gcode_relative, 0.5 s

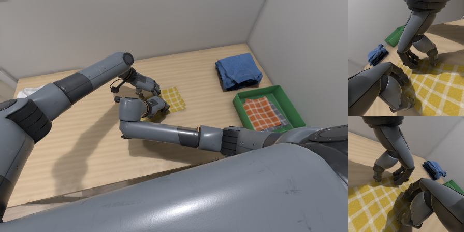R 473 -27 23, 1 0 -100, 54 -84 1, 40, tips 17 19 124, 26 75 125, 6 75 125, -15 75 121. L 562 -14 24, 0 -1 -100, 29 96 -1, 38, tips 17 -19 123, 26 -74 125, 6 -74 125, -15 -74 121. Base. Camera 111 -17 667, 44 -12 -89, -26 -96 0

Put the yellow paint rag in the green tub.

T1 G91 G1 X0.3 Y0.3 Z-3.3 A0.0 B0.0 C0.0 S40.5
T2 G91 G1 X0.0 Y-0.2 Z-2.4 A0.0 B0.0 C0.0 S38.5
